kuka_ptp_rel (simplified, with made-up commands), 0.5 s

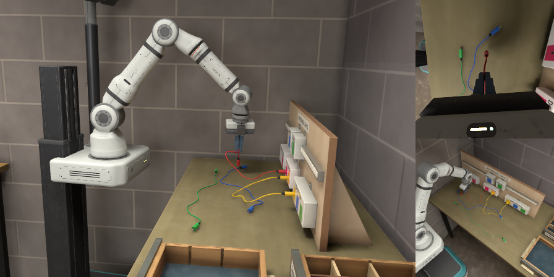R joints -8 31 103 14 48 -106, 575 110 121, -4 17 -98, 97 24 0, 3. Torso joints 515. Base. Camera 730 -1375 476, -18 96 -21, 98 19 2

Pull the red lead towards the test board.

PTP_REL {A1 4.12, A2 6.40, A3 -0.61, A4 1.33, A5 -5.85, A6 0.50}
GRIP(0.0)
